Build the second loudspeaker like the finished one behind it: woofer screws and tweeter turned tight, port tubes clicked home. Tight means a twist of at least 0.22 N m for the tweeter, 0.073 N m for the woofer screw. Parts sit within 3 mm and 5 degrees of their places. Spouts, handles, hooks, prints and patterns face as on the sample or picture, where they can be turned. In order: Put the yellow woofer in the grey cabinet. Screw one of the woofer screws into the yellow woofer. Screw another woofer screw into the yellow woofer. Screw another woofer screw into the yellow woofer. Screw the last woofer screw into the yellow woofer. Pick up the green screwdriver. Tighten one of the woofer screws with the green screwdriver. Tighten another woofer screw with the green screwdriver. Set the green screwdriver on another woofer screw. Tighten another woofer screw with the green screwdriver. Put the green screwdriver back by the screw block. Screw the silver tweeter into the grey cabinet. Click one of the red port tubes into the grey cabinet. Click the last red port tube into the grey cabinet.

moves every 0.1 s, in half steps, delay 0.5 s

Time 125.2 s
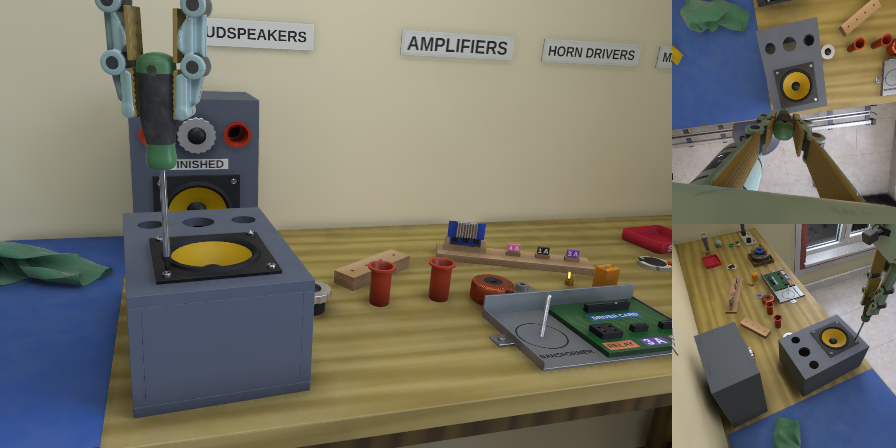C518 R463513381500600500600500500031e428339313

R499500503500420500500
R499500504500420500500
R501500504500420500500
R501500502500418500500
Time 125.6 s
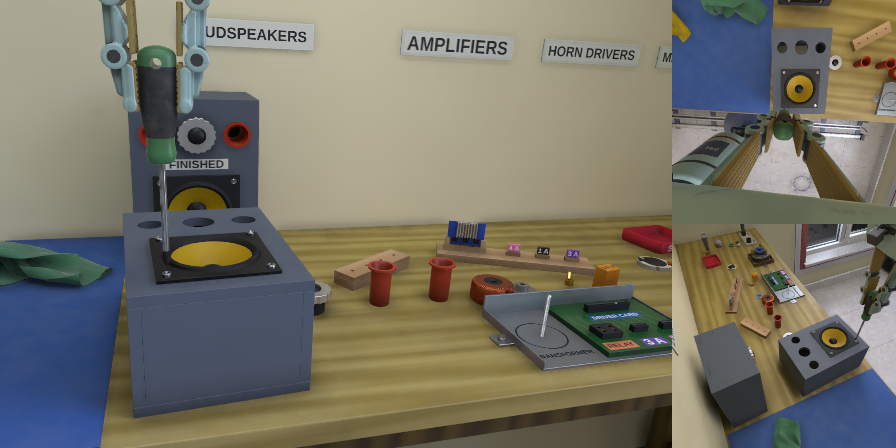C518 R463512381500600500596500527031e427339312

R500500500500418500500
R500500500500420500500
R500500500500420500500
R500500500500418500500
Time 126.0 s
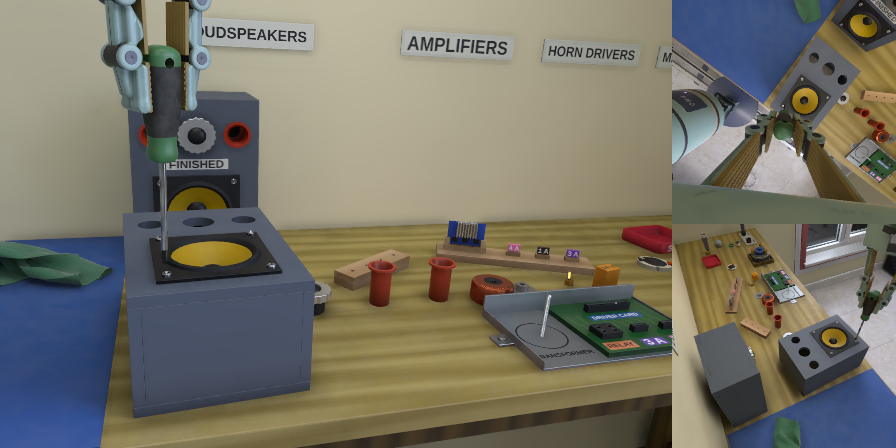C518 R463512382500600500564500577031e427339312

R500498500500418500500
R500498500500420500500
R500500500500420500500
R500500500500418500500
